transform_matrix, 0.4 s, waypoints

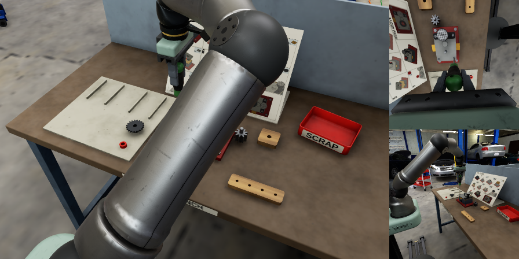R 563 127 247, 0 0 -100, -100 -3 0, 33. Camera -47 -217 741, 64 31 -70, 43 -90 -1
matrix: 0.031 -1.000 0.002 0.563 -1.000 -0.031 0.003 0.127 -0.003 -0.002 -1.000 0.247; gripper: 0.033

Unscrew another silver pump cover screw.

matrix: -0.773 -0.634 -0.004 0.561 -0.634 0.773 0.000 0.128 0.003 0.003 -1.000 0.248; gripper: 0.000
